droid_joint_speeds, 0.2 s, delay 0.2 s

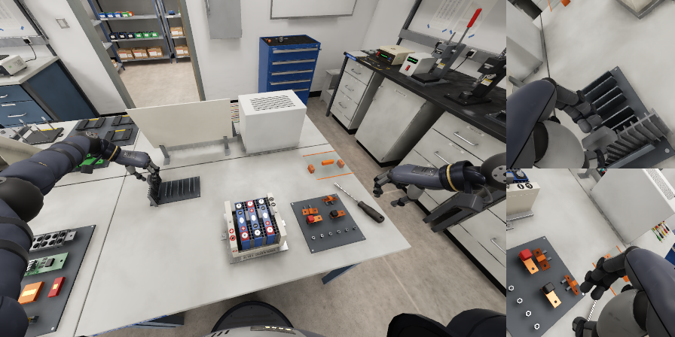R joints 112 105 -113 122 97 -56 -21, 390 -400 243, 0 0 -100, 82 57 0, 27, tips 15 26 124, 24 68 125, 6 68 125, -10 40 66, -21 39 60. L joints 75 42 -97 32 139 -77 -102, 611 393 114, 1 -4 -100, -17 98 -4, 24, tips 15 -27 125, 24 -66 126, 7 -66 126, -10 -40 66, -22 -39 60. Torso joints 865. Base. Camera 129 -4 675, 67 -4 -74, -5 -100 0

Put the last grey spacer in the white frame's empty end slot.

[0.00, 0.00, 0.00, 0.00, 0.00, 0.00, 0.00, 0.71, 0.000, 0.000, 0.000, 0.000, 0.000, 0.000, 0.000, 0.000, 0.000, 0.000, 0.000, 0.000, 0.000, 0.000, 0.000, 0.00, 0.00, 0.00, 0.00, 0.00, 0.00, 0.00, 0.88, 0.000, -0.016, 0.000, 0.000, 0.015, 0.000, 0.000, 0.015, 0.000, 0.000, 0.000, 0.000, 0.000, 0.000, 0.000, 0.000, 0.000, 0.000, 0.00]
